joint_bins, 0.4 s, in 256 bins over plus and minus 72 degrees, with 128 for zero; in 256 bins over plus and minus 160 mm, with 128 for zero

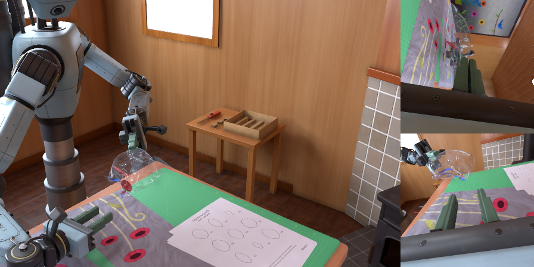R joints -33 33 57 78 -47 102 -94, 190 -526 70, 64 76 -3, 76 -64 0, 34. L joints 52 1 -92 94 -42 -1 -8, 267 -292 127, -6 -100 1, -21 2 98, 2. Torso joints 309. Camera 311 -1371 661, 13 90 -42, 99 -13 1

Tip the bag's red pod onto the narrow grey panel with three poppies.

128 128 128 128 128 128 128 79 129 128 127 129 145 125 143 0 128
